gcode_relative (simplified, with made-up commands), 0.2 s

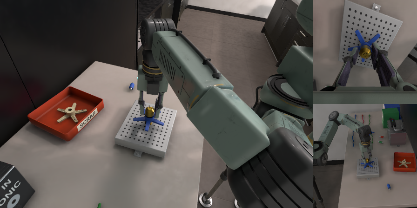R 578 -60 98, 0 0 -100, -100 -5 0, 34. Base. Camera 583 367 511, -4 -74 -67, -100 -3 9

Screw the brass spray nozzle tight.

G91 G1 X0.0 Y0.0 Z0.0 A0.0 B0.0 C-5.8 S0.0
